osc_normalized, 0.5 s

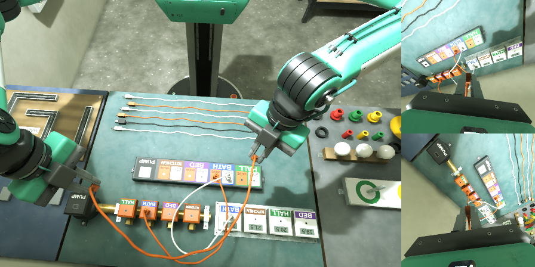R 763 -182 286, 6 32 -94, -91 40 8, 12. L 662 164 252, 26 -19 -95, 59 81 0, 12. Base. Camera 858 50 747, -44 -3 -90, -7 100 0

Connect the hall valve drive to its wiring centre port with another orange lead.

[0.073, 0.009, -0.525, 0.316, -0.261, -0.050, 1.00, -0.044, 0.013, -0.545, -0.224, -0.335, 0.124, 1.00, 0.000, 0.000, 0.000]
